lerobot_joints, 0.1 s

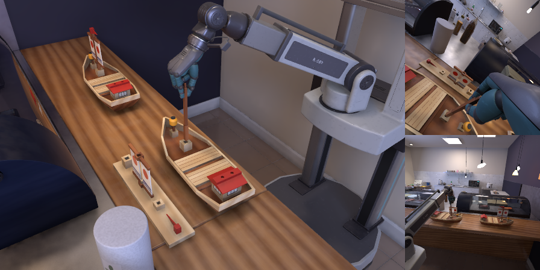R joints 17 115 108 8 -82 -11, 658 -147 260, -5 2 -100, 100 -8 -5, 0, tips 16 42 122, 16 60 122, 7 33 71, -8 29 64, -17 31 57. Torso joints 554. Base. Camera 1161 624 787, -47 -65 -60, -81 59 0
{"j1.pos": 17.1, "j2.pos": 115.3, "j3.pos": 108.2, "j4.pos": 7.6, "j5.pos": -82.3, "j6.pos": -11.2, "grip.pos": 0, "thumb_x.pos": 15.5, "thumb_y.pos": 41.5, "thumb_z.pos": 121.9, "index_x.pos": 16.2, "index_y.pos": 60.4, "index_z.pos": 121.9, "middle_x.pos": 6.5, "middle_y.pos": 32.9, "middle_z.pos": 70.7, "ring_x.pos": -7.7, "ring_y.pos": 28.7, "ring_z.pos": 64.4, "little_x.pos": -16.9, "little_y.pos": 31.1, "little_z.pos": 56.5, "t1.pos": 554.2, "forward.pos": 0.0, "left.pos": 0.0, "turn_left.pos": 0.0}

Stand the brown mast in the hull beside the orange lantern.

{"j1.pos": 17.2, "j2.pos": 114.9, "j3.pos": 109.1, "j4.pos": 7.8, "j5.pos": -82.3, "j6.pos": -11.2, "grip.pos": 0, "thumb_x.pos": 18.0, "thumb_y.pos": 60.4, "thumb_z.pos": 112.9, "index_x.pos": 18.3, "index_y.pos": 46.3, "index_z.pos": 118.0, "middle_x.pos": 6.5, "middle_y.pos": 32.7, "middle_z.pos": 70.2, "ring_x.pos": -7.8, "ring_y.pos": 28.5, "ring_z.pos": 64.0, "little_x.pos": -16.5, "little_y.pos": 31.1, "little_z.pos": 57.2, "t1.pos": 554.2, "forward.pos": 0.0, "left.pos": 0.0, "turn_left.pos": 0.0}
